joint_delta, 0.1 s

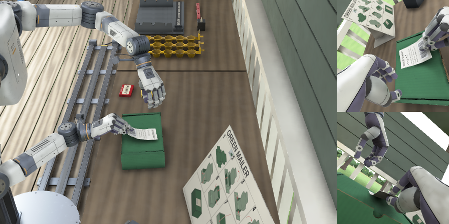R joints -9 19 -40 112 92 45 -88, 493 -97 106, 87 -3 -50, 50 -2 87, 0, tips 15 40 124, 17 50 125, 6 45 63, -10 43 56, -22 42 51. L joints 75 29 -85 89 84 -51 -11, 572 7 150, 0 0 -100, -38 93 0, 25, tips 15 -27 125, 21 -67 126, 4 -67 125, -13 -68 121, -28 -70 109. Torso joints 688. Base. Camera 513 -1394 1135, 8 80 -59, 99 -11 -1

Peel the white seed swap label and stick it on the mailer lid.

R498501498497495502505500t503512496i501490497m500500500r500500500l500500500 L500500500500500500500499t500500500i500500500m500500500r500500500l500501500
